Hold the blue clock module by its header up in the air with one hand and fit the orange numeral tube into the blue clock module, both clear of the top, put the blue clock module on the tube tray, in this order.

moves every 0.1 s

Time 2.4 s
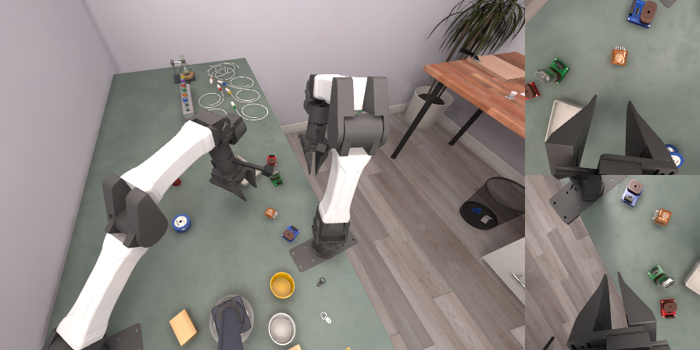C552 R541638362501594466400499496018 L498643346525597500445514417051

L553521474489491499500
L537520479490494500500
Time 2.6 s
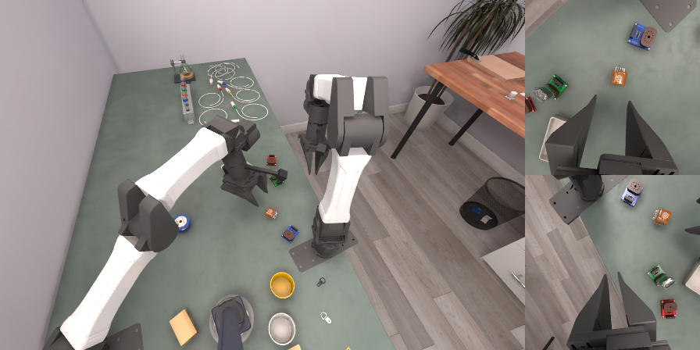C552 R541638362501594466400499496018 L506644343527596498448512415051

L522517485
hold
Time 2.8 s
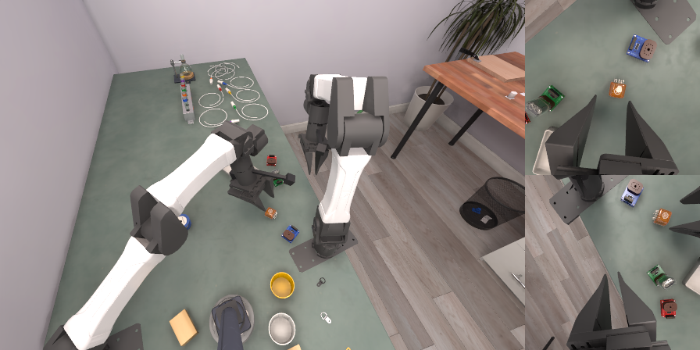C552 R541638362501594466400499496018 L509647341527596496449510415051

hold
L500504494
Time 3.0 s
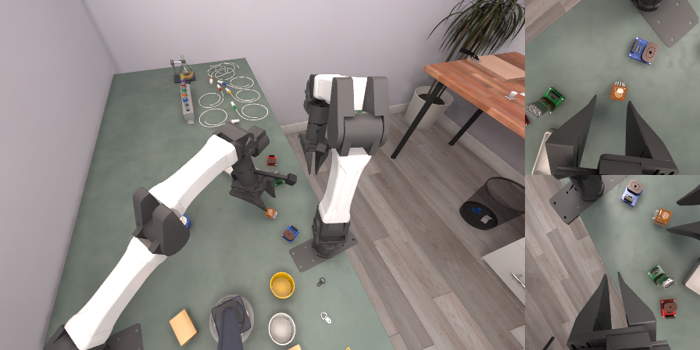C552 R541638362501594466400499496018 L510647341527596496450510414051

L506503496498497498500
L513503498500497496500
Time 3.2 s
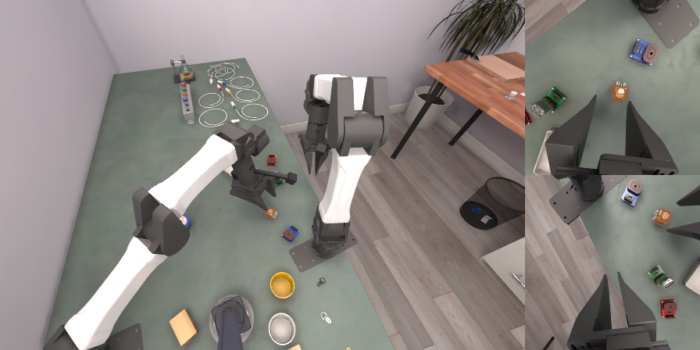C552 R541638362501594466400499496018 L510648341527596495450509414051

L513509497501498496500
L514506500
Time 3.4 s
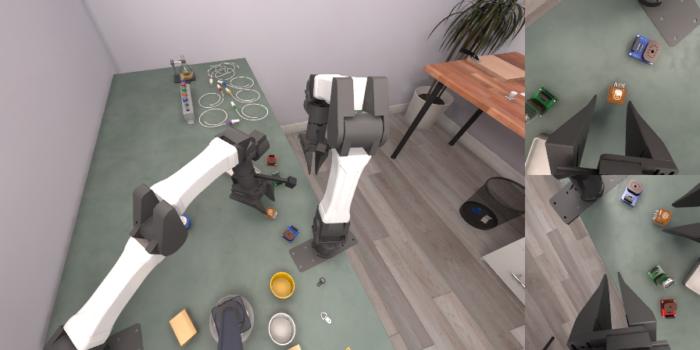C552 R541638362501594466400499496018 L510653339524597491451504413051

L514499501506500493500
L511497500505500494500
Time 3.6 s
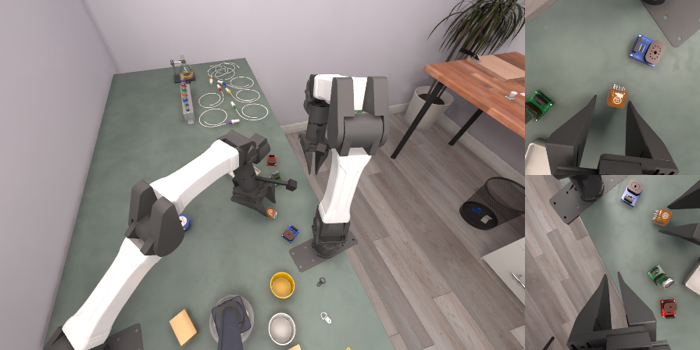C552 R541638362501594466400499496018 L511654339525596493451507413051

L508498499503500496500
L505499498501500497460
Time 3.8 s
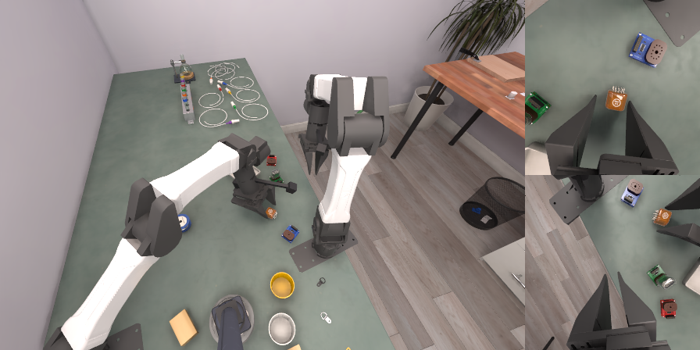C552 R541638362501594466400499496018 L511656339526596494451508413051

L504497497500500498460
L504493498501500498460
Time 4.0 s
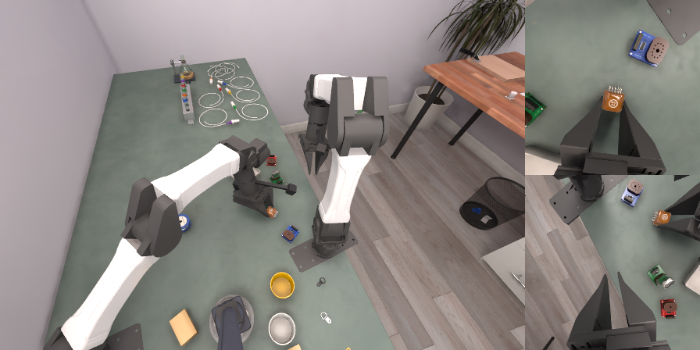C552 R541638362501594466400499496018 L511657339526596493451507413030

L504491498501500497470
hold
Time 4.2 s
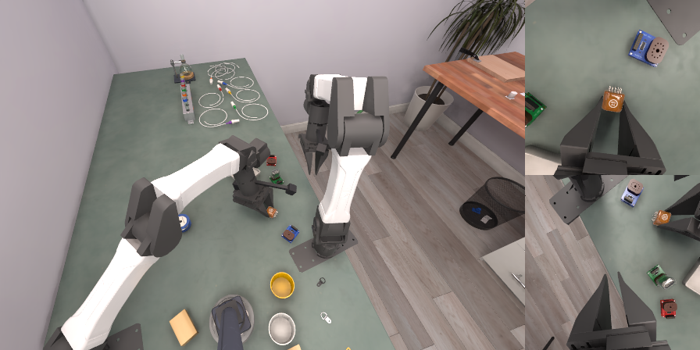C552 R541638362501594466400499496018 L511657339526596493451507413030

hold
R499499497500501500500 L498479499505503501500
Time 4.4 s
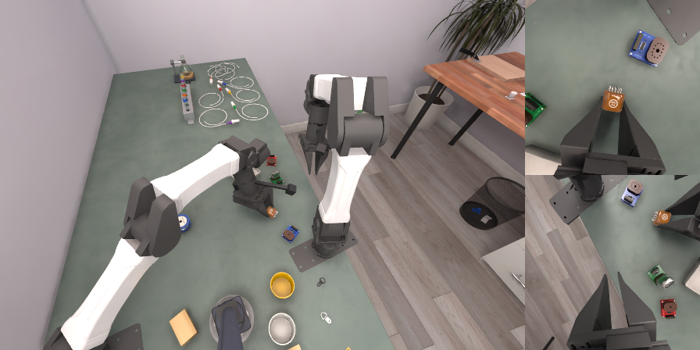C552 R541638362501594466400499496018 L511657339526596494451508413030

R499500499500500500500 L493466500509507503500
L490453505515510503500
